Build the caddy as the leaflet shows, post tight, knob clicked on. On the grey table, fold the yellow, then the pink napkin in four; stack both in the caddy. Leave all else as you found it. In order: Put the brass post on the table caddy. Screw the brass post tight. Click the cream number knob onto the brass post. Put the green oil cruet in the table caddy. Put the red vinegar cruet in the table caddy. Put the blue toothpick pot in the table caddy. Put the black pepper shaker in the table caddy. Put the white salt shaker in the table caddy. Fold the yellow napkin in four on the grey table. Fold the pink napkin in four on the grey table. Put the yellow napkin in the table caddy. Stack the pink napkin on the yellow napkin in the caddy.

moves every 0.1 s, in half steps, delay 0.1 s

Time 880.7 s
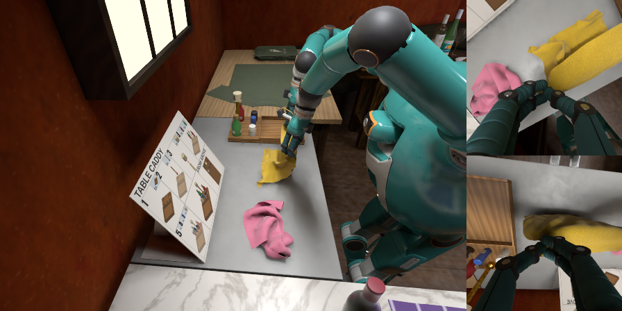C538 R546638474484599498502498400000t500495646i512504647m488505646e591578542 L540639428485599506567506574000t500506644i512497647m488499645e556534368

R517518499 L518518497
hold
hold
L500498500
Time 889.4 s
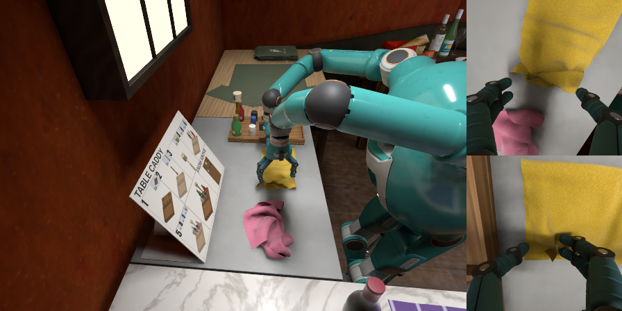C538 R529674482500600497502497400046t500468645i512531647m488531646e581597534 L529664429500600500600500507099t500559645i512443647m488443647e542564368

L503516503500516500500
L502528501e496514510
L500532500e498516511
L500522500e498512506
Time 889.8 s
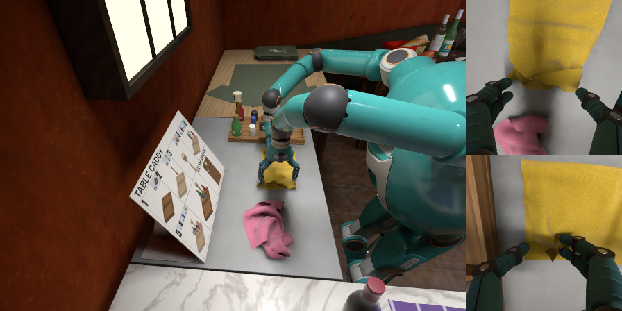C538 R529674481499600497502497400046t500468645i512531647m488531646e581597534 L530668429500600500600500494099t500559645i512443647m488443647e541566369

L500504500500500500500
hold
hold
hold
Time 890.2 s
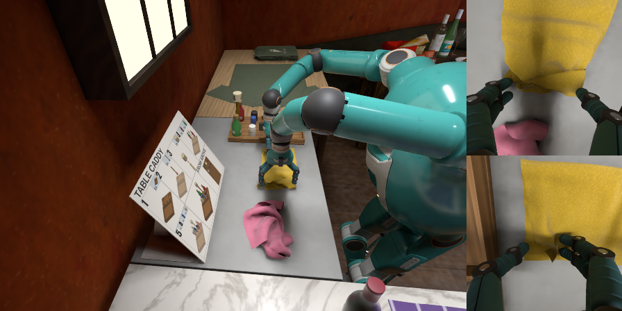C538 R529674481499600497502497400046t500468645i512531647m488531646e581598534 L531670429500600500600500494099t500559645i512443647m488443647e541568370

hold
L497514497
L494524495500500503500
L495518496
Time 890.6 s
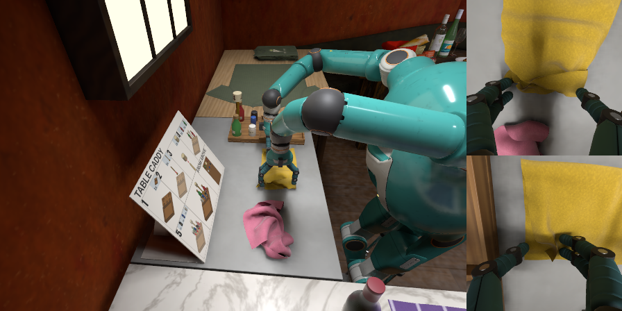C538 R529674481499600497502497400046t500468645i512531647m488531646e581598534 L530672428500600500600500494099t500559645i512443647m488443647e541568370

hold
hold
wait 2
R500502500 L500502500
R500504500 L500504500
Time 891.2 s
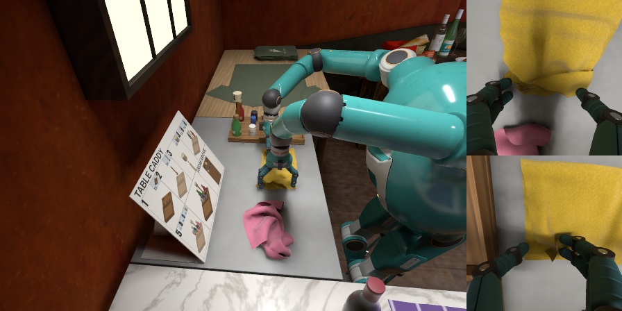C538 R529674481500600497502497400046t500468645i512531647m488531646e581598534 L530674428499600500600501494099t500559645i512443647m488443647e541570370

L500506500
R500504500 L500506500
L500506500
L500506500
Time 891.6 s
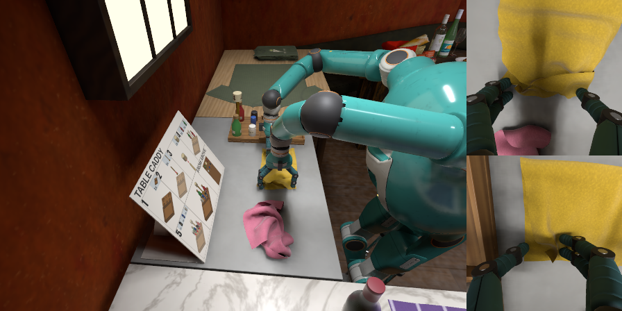C538 R528674481499600497502497400046t500468645i512531647m488531646e581598534 L530674428499600500600501494099t500559645i512442647m488443647e540570371

R500504500 L499506492
L499506483
L498506477i500501500
L497506476
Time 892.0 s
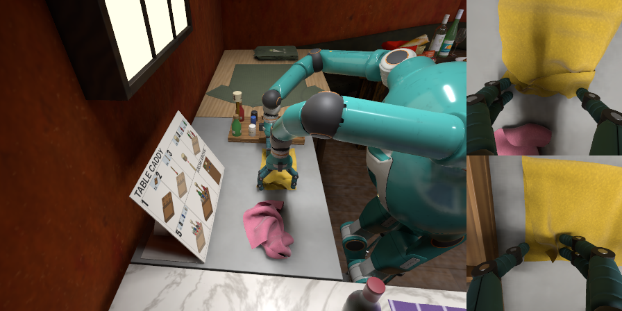C538 R529674482499600497502497400046t500468645i512531647m488531646e581598534 L529675427499600500600501494100t500559645i512442647m488443647e540570369

L497504476
L498504477t500499501i500501500
L498506477
L496504478
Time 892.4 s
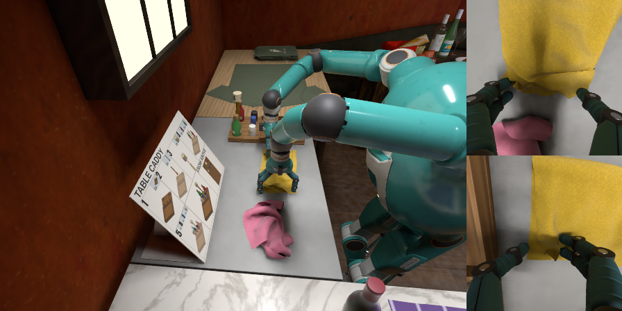C538 R529674481499600497502497400046t500468645i512531647m488531646e581598534 L529675422499600500600501494100t500559645i512442646m488443647e540569366

L497504476t500498500
L497506479
R500502500 L499506486
hold
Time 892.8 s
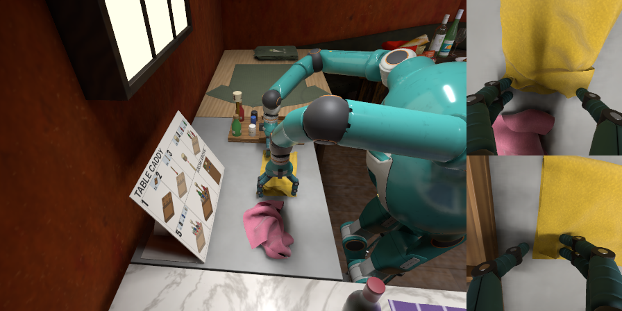C538 R529674481499600497502497400046t500468645i512531647m488531646e581598534 L529675418499600501600501494099t500559645i512442646m488443647e540569362

Rt500500501
hold
R500500500 L500502497
R500482500 L500484497
R500460500497502500500t500496500i500504500m500504500 L501464498500502500500t500495500i500506500m500504500
R498440499499506502500t500495499i500505499m500505500 L503440503500506500500t500488500i500513500m500512500
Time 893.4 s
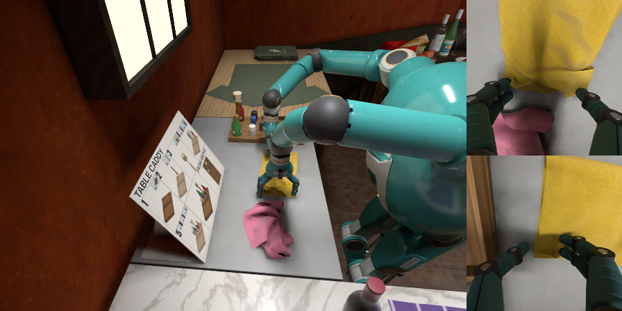C538 R529673481500600497502497400046t500468646i512531647m488531646e581597534 L529674418499600500600501494099t500558645i512443646m488443647e540568361

R500436500500512500500 L509430505500510500500i500513500m500512500
R497454497500522497500i500502500 L515444507500520500500t500492500i500513500m500512500
R494478495500532497500t500499500 L522464511498532499500t500496500i500511500m500512500e507476504
R495490493501538498500 L525474514498536499500t500496500i500505500m500505500e506482508
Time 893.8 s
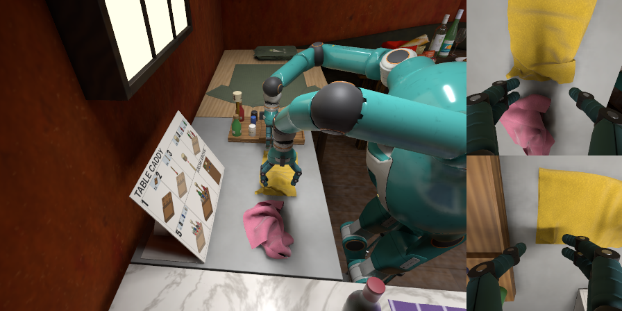C538 R528661481499600496493496400055t500463645i512535646m488535646e581592535 L530660419499600501599502485074t500547645i512456646m488455647e542560358

R494488495501538498500 L527472515498536499500t500494500i500504500m500505500e506484505
R494488495501538498500 L527474515500536500500t500492500m500503500e506486505
R495490493501538498500 L527476515501538498500t500497500i500506500m500507500
R495490493501538498500 L527474515500538497500t500498500i500501500m500502500
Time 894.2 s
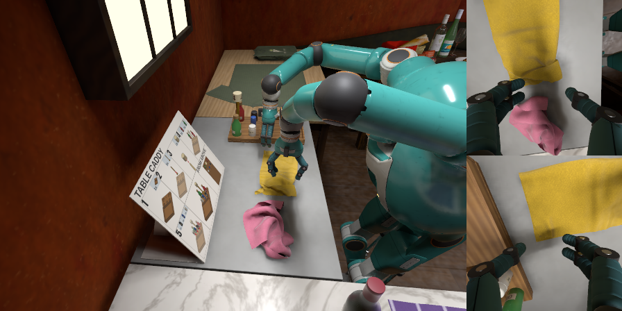C538 R527659480499600497465497407056t500463645i512536647m488535646e580591534 L536655422499600500591501459061t500540645i512463646m488462647e543556360

R494490495498538499500 L528474514498536499500t500496500i500503500m500503500
R494490495500538500500 L527476518498536499500t500498500i500499500m500499500
R494490495501538498500 L524478524500538500500
R494490492501538498500 L523480528500538500500
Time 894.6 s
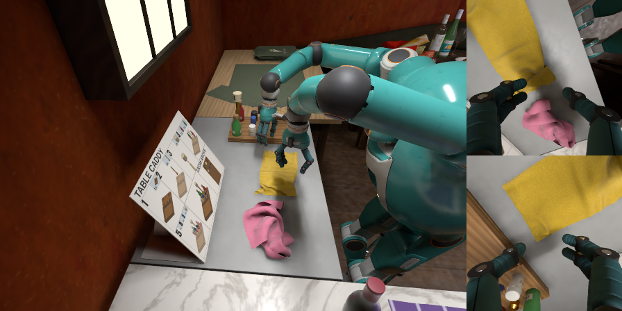C538 R526656478499600498437497423056t500463645i512536647m488536646e578591533 L542648426500600500574500433055t500537646i512465646m488465647e544554362

R494488495501538498500 L522482535500536500500m500499500e505494528
R494488495500538500500 L520484541500536497500e504498535
R495488493500538500500e494490495 L519486545500538497500
R495490493500538497500 L519488548500536500500
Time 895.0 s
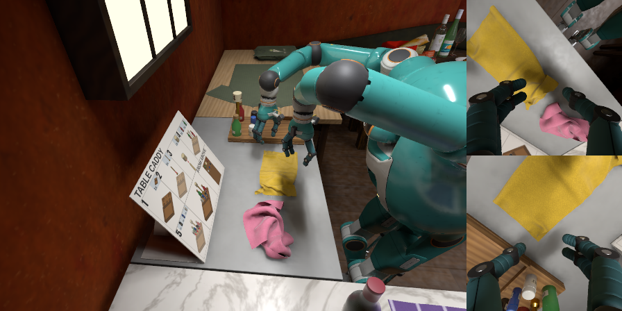C538 R524653477499600498419498441056t500463645i512536647m488536646e577590532 L547645433500600499555500417055t500537646i512465646m488465647e545553367

R492488493501538498500 L519486548502536501500
R495492493501538498500 L519488545500536500500
R494488495500538500500 L517488541500534500500
R494488495500538500500 L514490536501526498500
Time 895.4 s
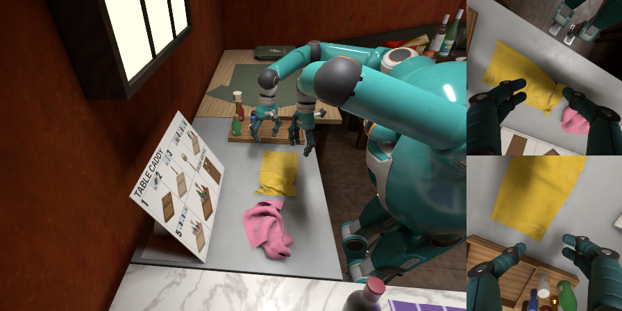C538 R523651476499600499406499467056t500463645i512536647m488536646e576589530 L551642443500600499530499405056t500537646i512465646m488465647e546555375

R495490493501538498500 L510494525501518498500
R495490493500536497500 L505498512500510500500
R494488495500536497500
R494488495501538498500
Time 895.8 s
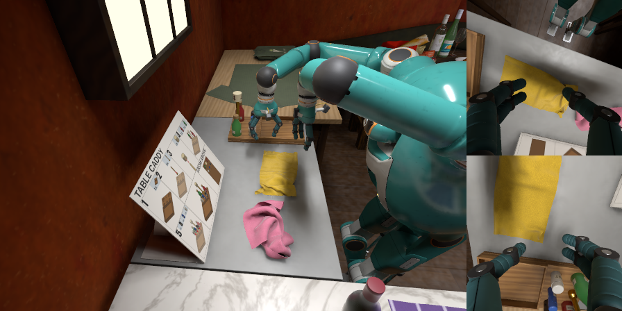C538 R522648475500600499400500498056t500463645i512536647m488536646e574588528 L553640448500600499515499401056t500537646i512465646m488465647e547556380

R494490492500538500500
R495492488500538500500
R496492486501538498500e489492491
R495492485501538498500e489490488
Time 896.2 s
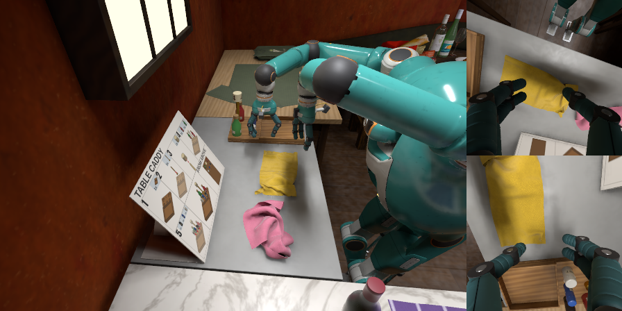C538 R521647473500600499403500523056t500463645i512536647m488536646e573588527 L553640448500600499516499401056t500537646i512465646m488465647e547556380

R496494483500538500500
R496494483500538500500
R497498482501538498500
R494494482500538500500
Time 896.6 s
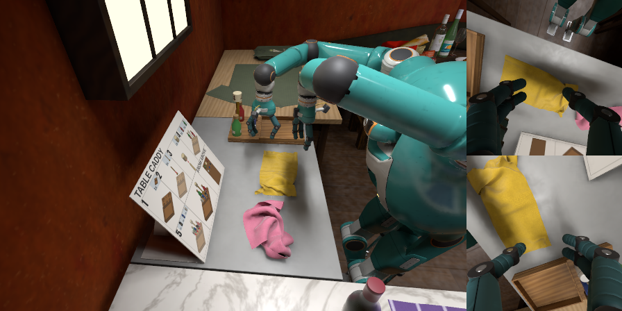C538 R520645469500600499414500550056t500463645i512536647m488536646e571586525 L553640448500600499516499401056t500537646i512465646m488465647e547556380

R494492482500538500500
R494494482500538500500
R496494480500538500500
R494494482500538500500
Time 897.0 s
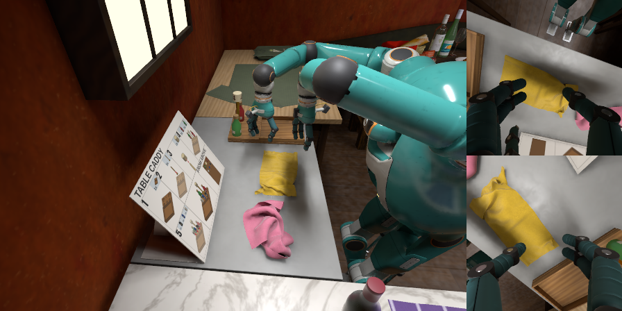C538 R519644465500600499432501573056t500463645i512536647m488536646e568586522 L553640448500600499516499401056t500537646i512465646m488465647e547556380

R494494482501538498500
R496494483501538498500
R497494482500538500500
R496494480500538500500
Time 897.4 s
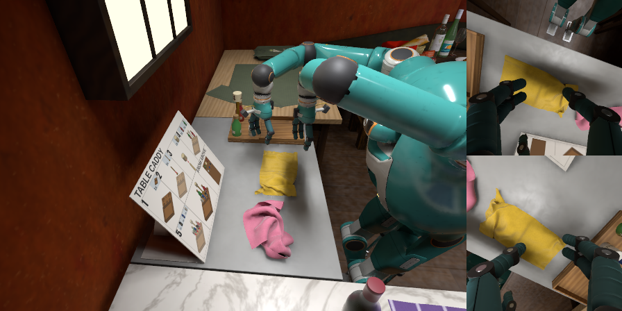C538 R518642462500600500455500589056t500463645i512536647m488536646e566586519 L553640448500600499516499401056t500537646i512465646m488465647e547556380

R494494482500538500500
R494494482500538500500e491490486
R496494480500538500500
R494494482500536500500
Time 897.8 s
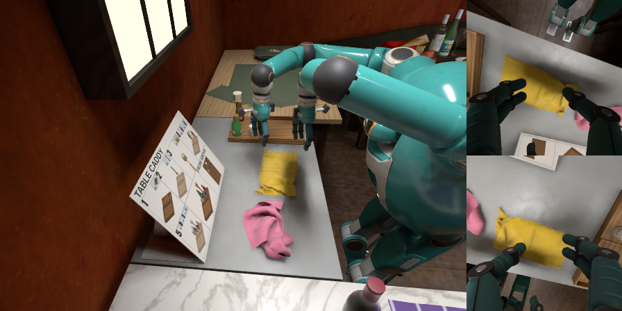C538 R517641458500600499483501598056t500463645i512536647m488536646e564585516 L553640448500600499516499401056t500537646i512465646m488465647e547556380

R495494485500534500500
R498496487500528500500
R498498490500520500500
R498498496500510500500
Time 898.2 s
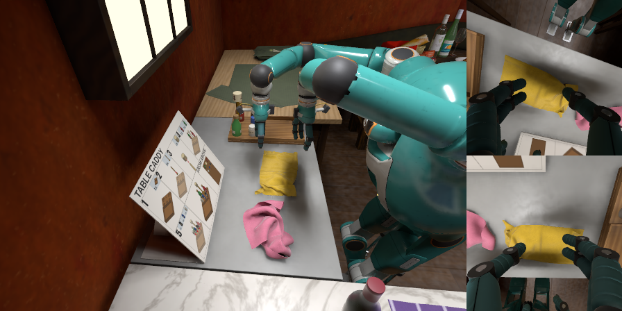C538 R516640454500600499508501600056t500463645i512536647m488536646e562585513 L553640448500600499516499401056t500537646i512465646m488465647e547556380

hold
R500500500
hold
R501504498 L498504499
R504522498500502494500 L493522499502500504500
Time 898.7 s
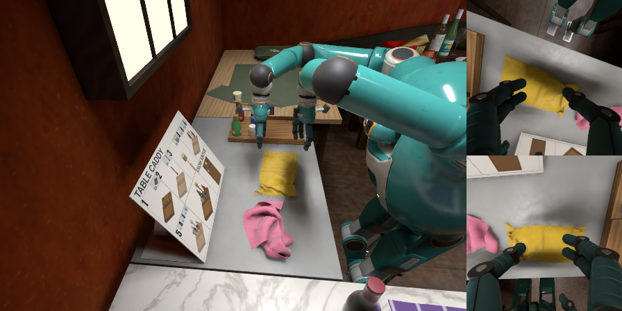C538 R515640453500600499512501599056t500463645i512536647m488536646e562585512 L553640448500600499516499401056t500537646i512465646m488465647e547556380

R510548498501504490500 L486546498501500508500e499512513
R517578496499506486500 L477574499499500513500
R522598496499508483500 L469594497500500518500
R522604496500508482500 L469602497501500520500
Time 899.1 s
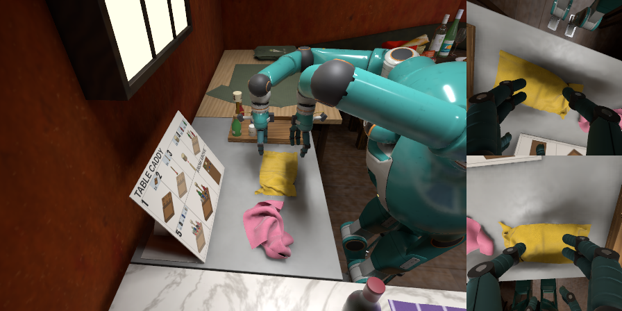C538 R518649453506600499515500599056t500463645i512536647m488536646e562590511 L550650448494600499516500401056t500537646i512465646m488465647e546559382

R519596493500506484500 L473594498501500517500
R512578495499504492500e501536487 L484574497501500511500
R506556500500502497500 L494556498
R502530501 L500530500
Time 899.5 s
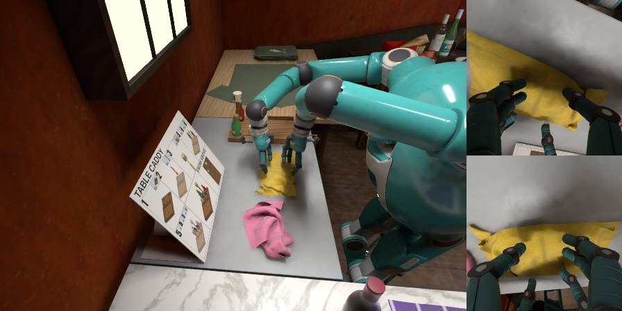C538 R522670452517598498520498598056t500463645i512536647m488536646e561602508 L544670447483599499515502401056t500537646i512465646m488465647e546569387

hold
hold
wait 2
R500502500 L498502499
R500504500 L497506500
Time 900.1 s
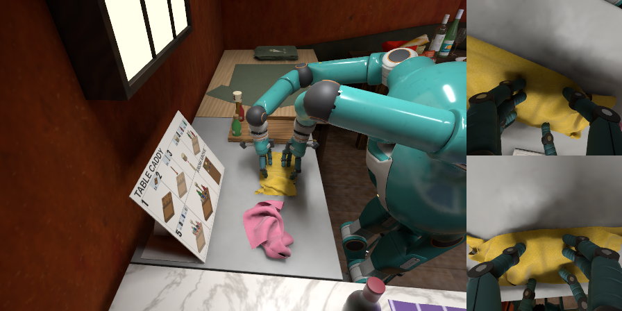C538 R522674452517598498520498598056t500463645i512536647m488536646e562603508 L544674447483598500515503401056t500537646i512465646m488465647e546572388

R501506498 L497508500
R503506500 L500508500
R502506501 L498510499
Rt500504500i500496500m500496500 L500508500t500496500i500503501m500504500
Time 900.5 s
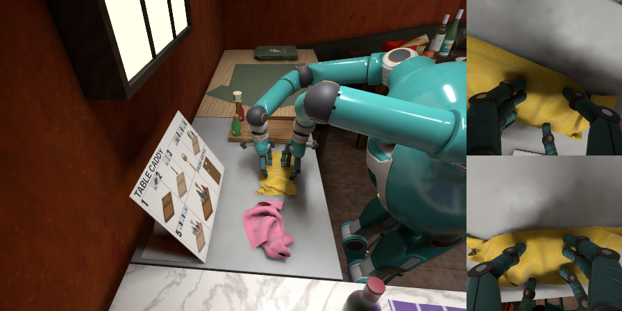C538 R522674452517599499520498598056t500463645i512536646m488536646e562603507 L544674448482598500515503401055t500537645i512465646m488465647e546573388

R500508503t500505500i500495500m500495500 L499508502t500495500i500504501m500505500
R502508504t500505500 L499508504m500505500
R502506507t500505500i500496501m500495500 L499508504t500495500i500504501m500505500
R502506507t500505500i500496501m500495500 L499506504t500495500i500504501m500505500
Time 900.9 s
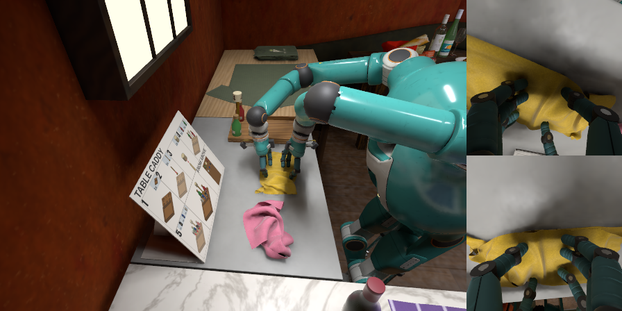C538 R522674452517599499520498598048t500467645i512533646m488532646e562603508 L544674448483598500515503401049t500534645i512468646m488468647e546573389

R502506507t500505500i500496501m500495500 L499506504t500495500i500504500m500505500
R502506507t500505500i500496501m500495500 L500506506t500495500i500504500m500505500
R502506507t500505500i500496501m500496500 L499506507t500495500i500504500m500505500
R502504507t500505500i500497501m500496500 L499506507t500495500i500504501m500505500
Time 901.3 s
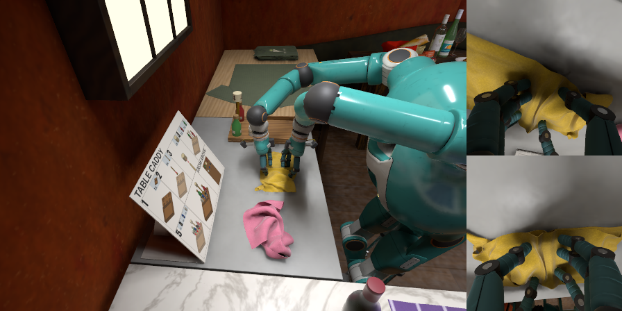C538 R523674454517599499520498598037t500473645i512528646m488526646e562603509 L543674449483598500515503401039t500529645i512472646m488474647e546573389

R502506507t500505500i500497501m500496500 L499506507t500495500i500503501m500505500
R502506507t500505500i500497501m500496500 L499506507t500495500i500503501m500505500
R502506507t500505500i500497501m500496500 L498506506t500495500i500503501m500505500
R502506507t500505500i500497501m500496500 L498506506t500495500i500503501m500505500
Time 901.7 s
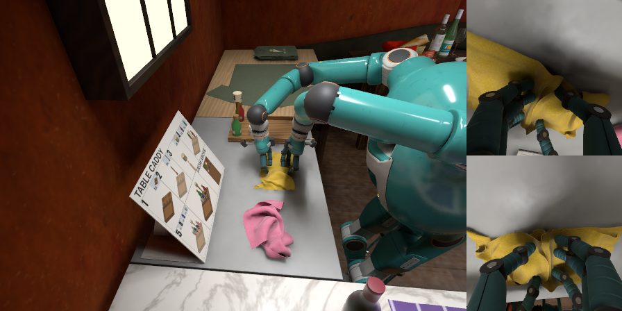C538 R523674455517599499520498598026t500479645i512523646m488521646e563603510 L543674451483598500516503401028t500524645i512478646m488480647e546574391

R503506508t500505500i500497501m500496500 L499506507t500495500i500503501m500505500
R503506508t500505500i500497501m500496500 L499508507t500495500i500503501m500505500
R502506507t500505500i500498501m500496500 L499506504t500495500i500503501m500505500
R502506507t500505500i500498501m500496500 L499506504t500495500i500503501m500505500
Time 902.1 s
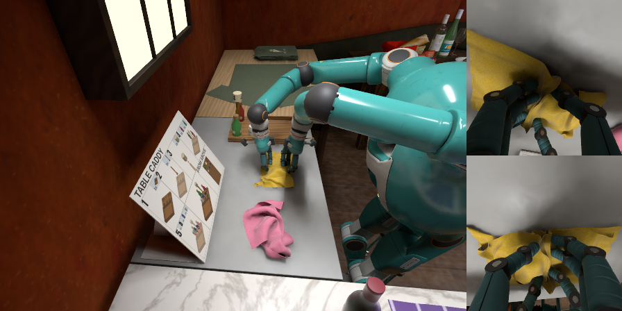C538 R523674457517599499520498598015t500485645i512517645m488517646e564603511 L543674452482598500515503401017t500518645i512484645m488486647e547575392

R502506507t500505500i500498501m500496500 L499508507t500495500i500503501m500506500
R502506507t500505500i500499502m500496500 L499508507t500495500i500503501m500506500
Rt500505500i500499502m500495500 Lt500495500i500502501m500506499
Rt500505500i500498502m500495500 Lt500495500i500502501m500506499
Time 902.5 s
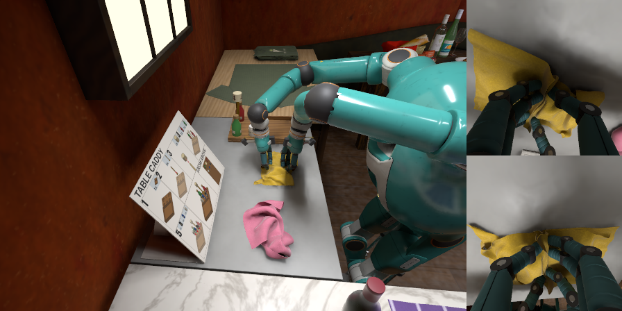C538 R524674458517599498520498598005t500490646i512512645m488512646e564603512 L543674454482598500516503401005t500513645i512489645m488492647e547575393

R502508501t500506499i500498501m500495500 Lt500495500i500502501m500506499
Rt500506499i500497501m500495500 Lt500494500i500503501m500506500
Rt500502499i500502501m500494499 Lt500499499i500504501m500506499
R502508501m500492499 L500508500i500504500m500504498
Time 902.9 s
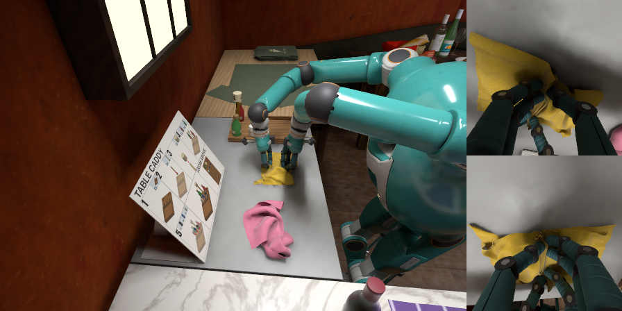C538 R524674458517599498520498598000t500493647i512510646m488509648e564603513 L543674454482598500516503401001t500511647i512491647m488494649e547575393

R500506500m500492499 Lt500493497i500502499m500507497
Rt500503499m500497499 Lt500486495i500505497m500510495
Rt500509496i500497499m500493496 L501506496t500481492i500509496m500514493
Rt500515493i500493497m500489494 Lt500481492i500510496m500515493
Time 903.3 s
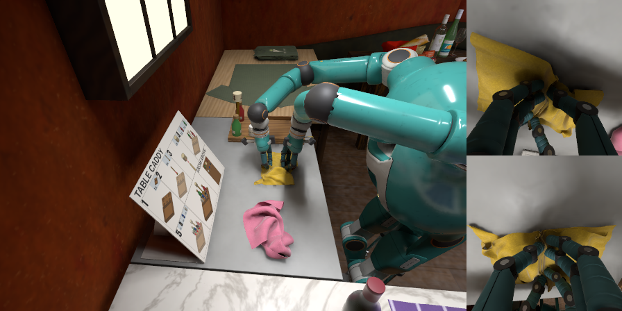C538 R524674458517599498520498598000t500492647i512511646m488507648e564603513 L543674454482598500516503401000t500510646i512492646m488495648e547575393

R500506503t500518491i500490496m500486493
hold
hold
R499480502 L500482500
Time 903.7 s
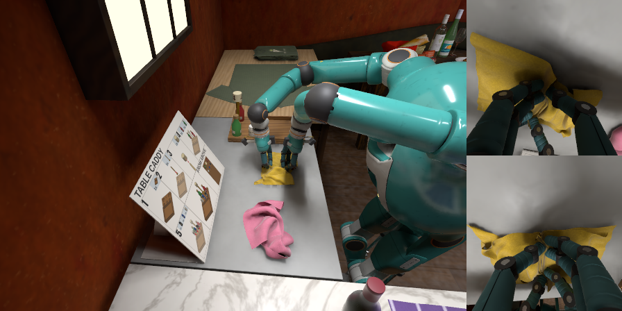C538 R524674458517599498520499598000t500494646i512509645m488508648e564603513 L543674454482598500515503401000t500510646i512492646m488494648e547575393

R499454502 L501456498
R497438500 L500440500t500486493i500508497m500514494
R502446501 L503446500t500490495i500504498m500511495
R500466500 L503468500t500492496i500503499m500509496
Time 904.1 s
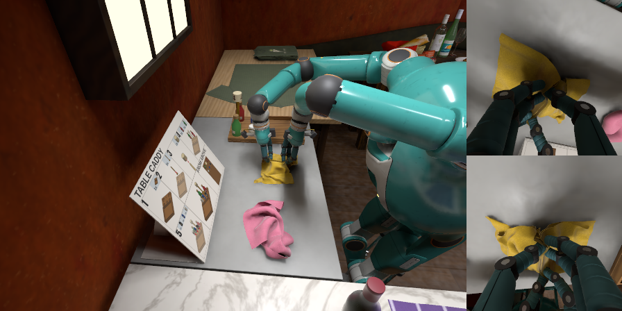C538 R524665458517599498520498598000t500494646i512508645m488507647e564599514 L543664454482598500515503401000t500508646i512493646m488494648e547570391

hold
Lt500491496m500510496
hold
hold
hold
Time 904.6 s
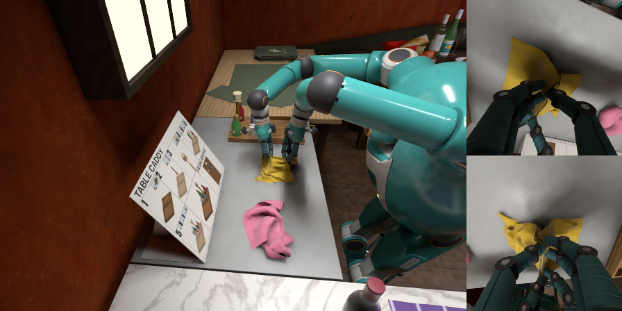C538 R524662458517598498520498598000t500494646i512508645m488507648e564597514 L543662454482598500515503401000t500509646i512493646m488495648e547567390

hold
hold
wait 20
R497488482498498499500 L502486483
R494472461498496499500 L500472463
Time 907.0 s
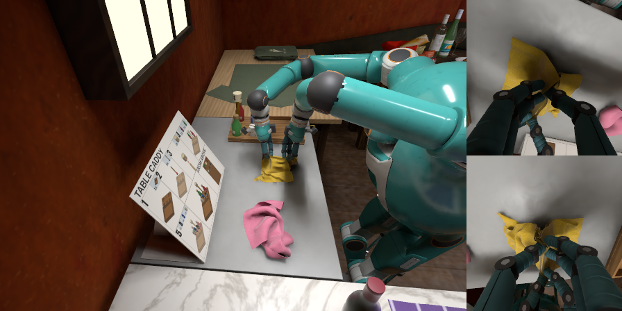C538 R524662458517598498520498598000t500494646i512508645m488507648e564597514 L543662454482598500515503401000t500509646i512493646m488495648e547567390

R491452437499492502500 L501454440503500500500
R490440423499490502500 L502440428e493440423
R489424427499492502500 L504426432501500498500t500490495i500505498m500511495e502434422
R490418441500494500500 L505420446t500488495i500506498m500512495e508440430
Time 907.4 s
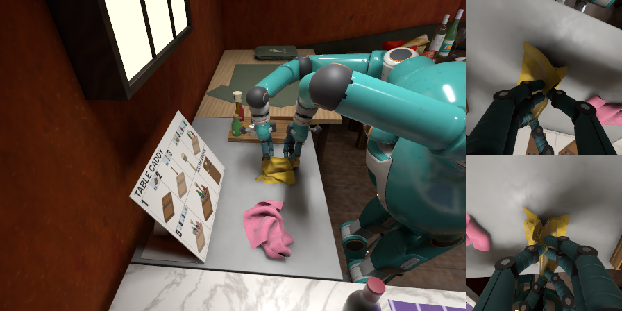C538 R522651444518598498514500599000t500494646i512508645m488508648e558592503 L542650441482598502515504401000t500509646i512493646m488494648e546554374

R492428461 L506430463500500497500t500487494i500507497m500514494e509454447
R493444478 L506446478t500486493i500508496m500515493
R494470492 L506472490t500484492i500509496m500517492
R493486499499502502500
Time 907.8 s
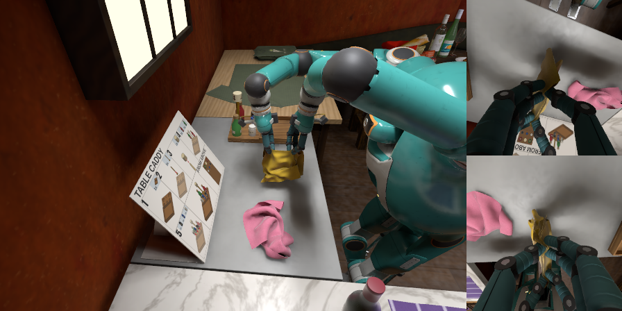C538 R522638436518598498512499599000t500494646i512508645m488508648e555587497 L542638434482598503515505401000t500508646i512493646m488493649e547548366

L507500501
hold
hold
hold
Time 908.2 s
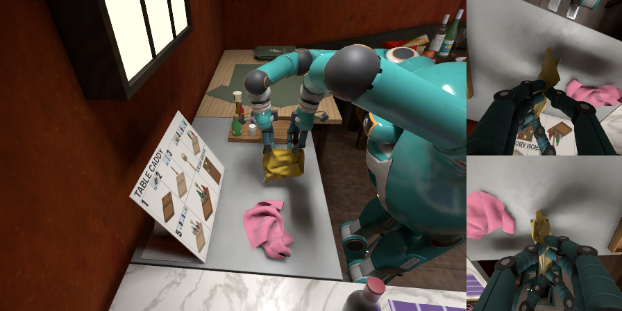C538 R522637436518598498512500599000t500494646i512508645m488508648e555586497 L542636433482598502515505401000t500508646i512494646m488493649e547547365

hold
hold
hold
hold
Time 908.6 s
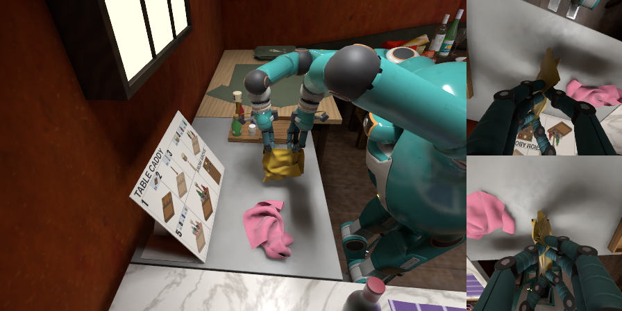C538 R522637436518598498512500599000t500494646i512508645m488508648e555586497 L542636433482598502515505401000t500508646i512494646m488493649e547547365

hold
hold
hold
hold
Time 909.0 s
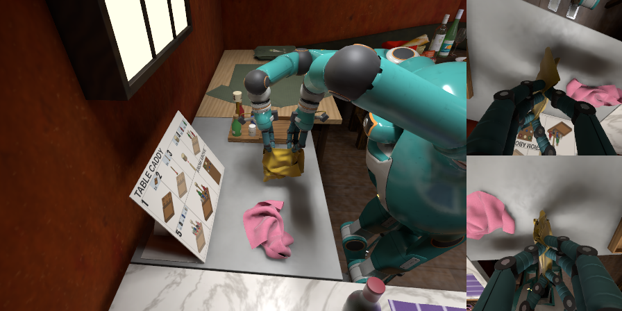C538 R522637436518598498512500599000t500494646i512508645m488508648e555586497 L542636433482598502515505401000t500508646i512494646m488493649e547547365

R495512515499500502500 L508516512498500499500
R496528529496500502500e512508529 L510532528497500497500
R499546547495502503500 L512550545494498498500
R500558561495504503500 L513560559493498496500
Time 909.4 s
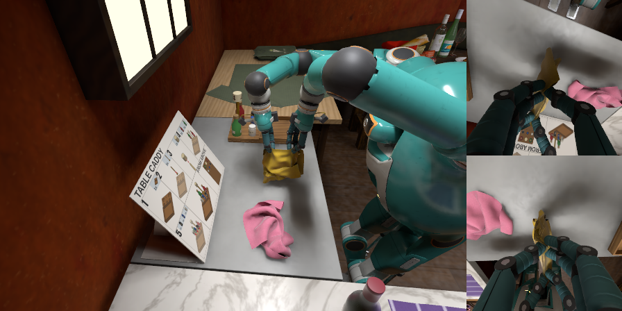C538 R522640438518598496512501599000t500494646i512508645m488508648e556587500 L543639436482598501515504401000t500508646i512494646m488493649e547549369

R501570569493504502500 L515574566493498496500
R501570572490502502500 L516574570491500498500
R502572571490502502500 L516574570491500498500
R502570571492502503500 L518574568493498496500
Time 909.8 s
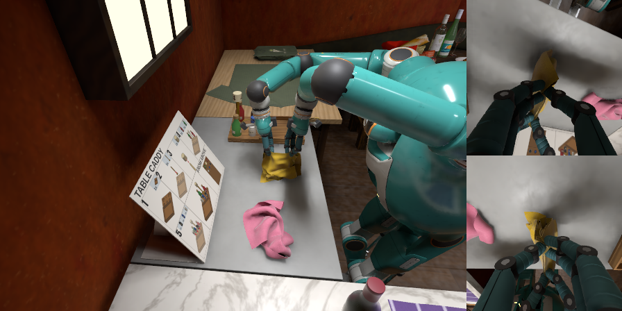C538 R524655453518598490513508599000t500494646i512508645m488508648e565597516 L544654450484598494516497401000t500508646i512494646m488493649e549564391

R500558567495502503500 L517564565494498498500
R500548561495502503500 L517552560494500498500
R500540558492502503500 L517544557494500498500
R500536558493502502500 L518540555494498498500
